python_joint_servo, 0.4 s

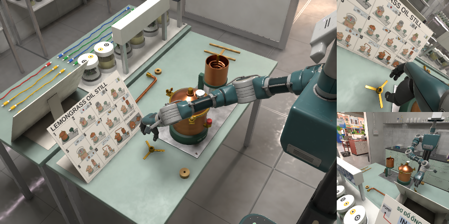R joints 55 -1 -73 65 16 -75 75, 623 135 111, 1 3 -100, 99 -14 1, 41, tips 15 19 124, 24 75 125, 6 75 125, -10 41 66, -21 39 60. Torso joints 795. Base. Camera -18 828 1250, 42 -54 -73, -80 -61 -1
arm.servo_j([0.963, -0.012, -1.280, 1.132, 0.285, -1.306, 1.305])
arm.gripper.move(0.041)
arm.move_thumb(0.015, 0.019, 0.124)
arm.move_index(0.024, 0.075, 0.125)
arm.move_middle(0.006, 0.075, 0.125)
arm.move_ring(-0.010, 0.041, 0.066)
arm.move_little(-0.021, 0.039, 0.060)
torso.move(0.795)
base.move(0.000, 0.000, 0.000)

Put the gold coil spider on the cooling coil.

arm.servo_j([0.974, -0.045, -1.444, 0.968, 0.344, -1.140, 1.364])
arm.move_middle(0.006, 0.074, 0.125)
arm.move_ring(-0.010, 0.041, 0.065)
